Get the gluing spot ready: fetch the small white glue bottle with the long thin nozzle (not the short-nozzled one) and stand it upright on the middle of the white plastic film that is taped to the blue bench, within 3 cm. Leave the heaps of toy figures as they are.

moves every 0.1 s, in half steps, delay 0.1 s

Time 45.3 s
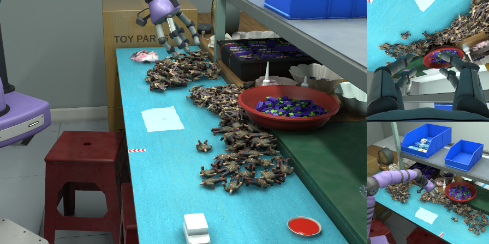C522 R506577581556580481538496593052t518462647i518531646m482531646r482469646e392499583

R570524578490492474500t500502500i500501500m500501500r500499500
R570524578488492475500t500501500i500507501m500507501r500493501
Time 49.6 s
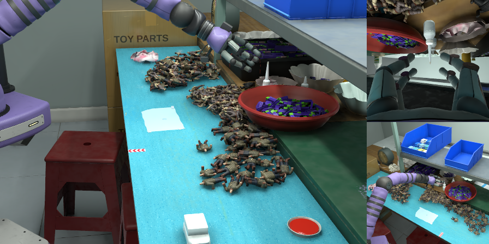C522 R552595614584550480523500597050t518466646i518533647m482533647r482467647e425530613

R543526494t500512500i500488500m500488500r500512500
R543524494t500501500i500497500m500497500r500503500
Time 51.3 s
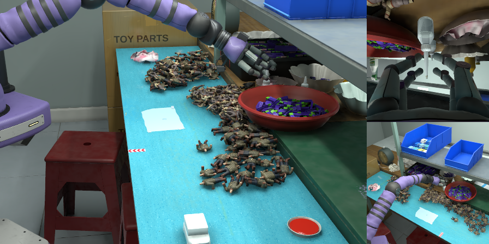C522 R564602613584550480523500597021t518481647i518519647m482519647r482481647e434544609

R500500500
R502500499t500504500i500495500m500495500r500505500
R501502495t500505500
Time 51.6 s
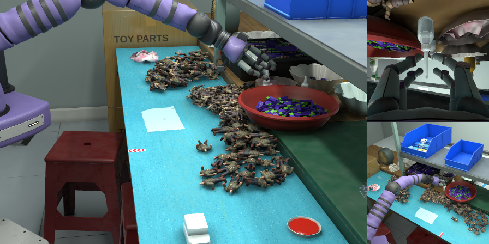C522 R564602613584550480523500597020t518482647i518518647m482518647r482482647e434544609

R502502492t500505500i500495500m500495500r500505500
Rt500505500i500495500m500495500r500505500
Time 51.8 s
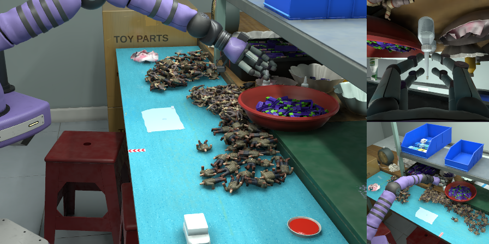C522 R564602612584550480523500597014t518485647i518515647m482515647r482485647e435544608

R499498498t500505500i500495500m500495500r500505500
Rt500505500i500495500m500495500r500505500
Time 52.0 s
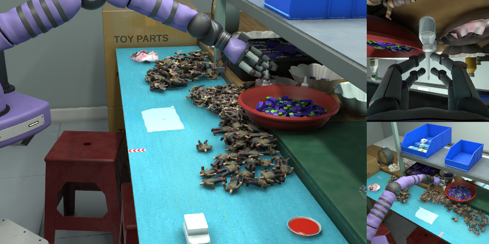C522 R565602612584550480523500597007t518489647i518512647m482512647r482488647e435544608

Rt500503500i500499500m500494500r500505500
R500500500t500500499m500494500r500506500
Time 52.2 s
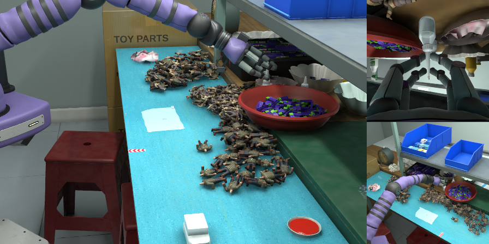C522 R564602612584550480523500597006t518489647i518512648m482510647r482490647e435544608

Rt500503499i500495498m500498499r500502499
R499498503t500506498i500490496m500495497r500506497
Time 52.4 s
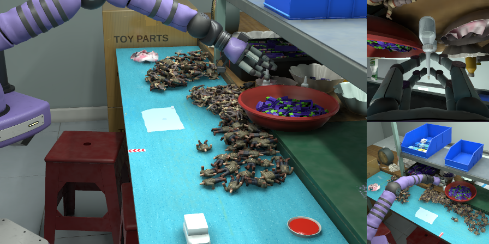C522 R564602612584550480523500597007t518489647i518512647m482507647r482493647e435544608

R498490508r500505497
R495478515
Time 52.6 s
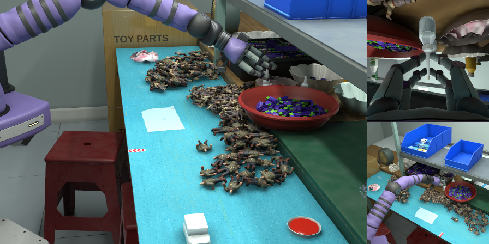C522 R564602612584550480523500597005t518490647i518511647m482506646r482494646e435544608

R492464514
R488458511
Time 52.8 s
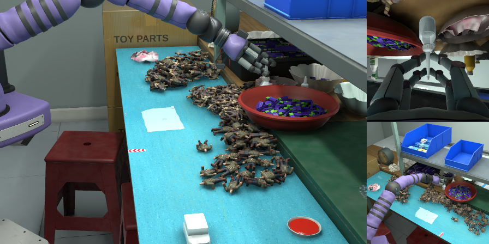C522 R564599614584550480523500597004t518490647i518511647m482506646r482494646e434543608

R486460503
R488470500
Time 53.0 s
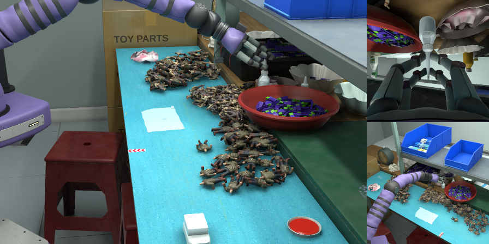C522 R562594615584550480523500597004t518490647i518511647m482506646r482494646e433540608

R495484499
hold
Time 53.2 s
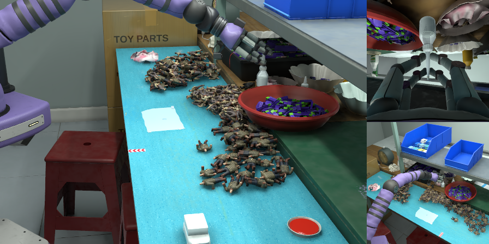C522 R561591615584550480523500597004t518490647i518511647m482506646r482494646e431537608

hold
hold
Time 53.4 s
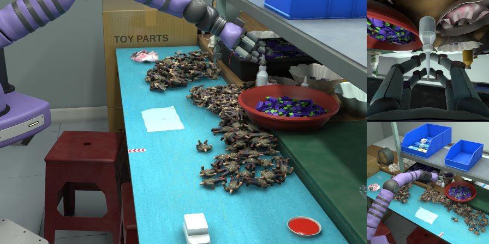C522 R561592615584550480523500597004t518490647i518511647m482506646r482494646e431537608

R489496497
R475492493
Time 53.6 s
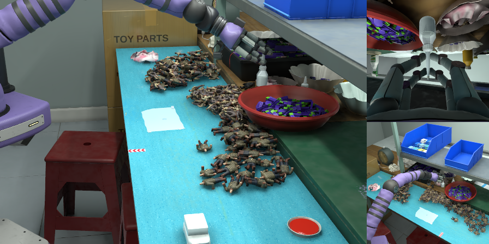C522 R561592614584550480523500597004t518490647i518511647m482506646r482494646e430536608

R455484489
R437486483
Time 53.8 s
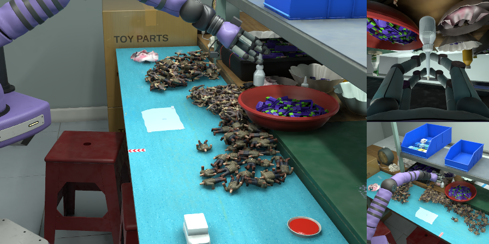C522 R558590614584550480523500597004t518490647i518511647m482506646r482494646e429534608

R424488477
R419494475
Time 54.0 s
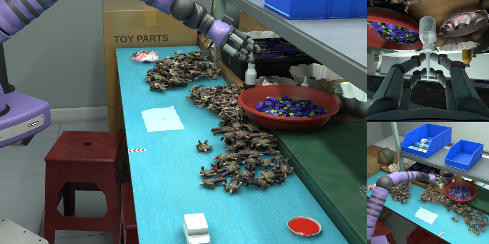C522 R550589612584550480523500597004t518490647i518511647m482506646r482494646e423527610

R417498476
R417500476
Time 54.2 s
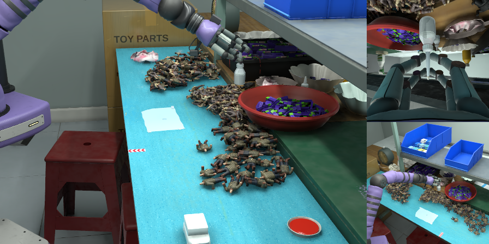C522 R541588609584550480523500597004t518490647i518511647m482506646r482494646e416521613

R417500476
R416502474
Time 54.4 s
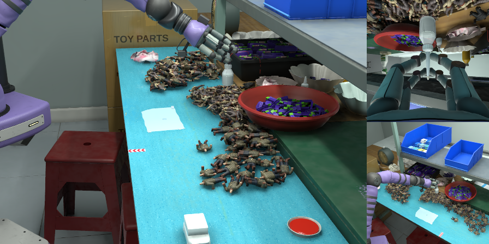C522 R532588607584550480523500597004t518490647i518511647m482506646r482494646e410515615

R418502473
R419506475
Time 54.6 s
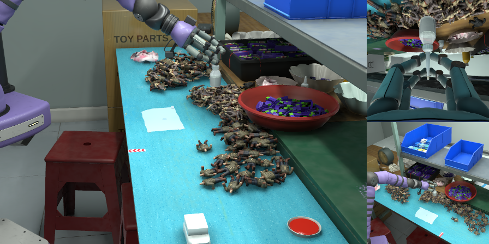C522 R523589604584550480523500597004t518490647i518511647m482506646r482494646e404510612

R420510477
R423516478
